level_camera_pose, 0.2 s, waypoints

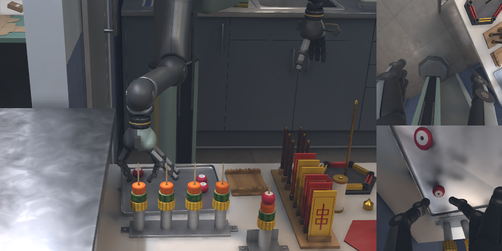R -118 789 1417, 0 99 -14, 100 0 -5, 38, tips 0 -28 145, 23 103 129, 0 27 147, -23 102 129. L 415 575 1839, 0 100 0, -57 0 -82, 126, tips 0 76 145, 23 -74 147, 0 -74 147, -23 -74 147. Base. Camera 855, 1 41 91, 100 -2 0
R470697604500599486600500495038t500500500i500500500m500500500r500500500 L604644710500600500443500418126t500500500i500500500m500500500r500500500 B500500500

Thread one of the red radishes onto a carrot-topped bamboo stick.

R470700604500599486600500496038i500499500 B500500501
